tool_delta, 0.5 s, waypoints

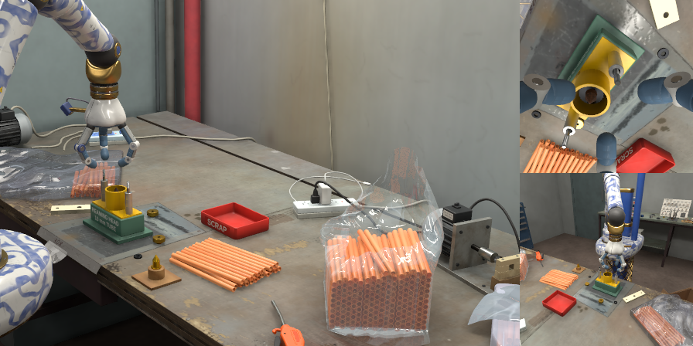R -321 570 1746, 0 100 0, 70 0 71, 54, tips 0 -35 136, 31 18 136, -30 18 137. Base. Camera 718, 1 32 95, 100 -2 0

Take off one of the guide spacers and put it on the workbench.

R419495503501499570501t500500500i500500500m499500500
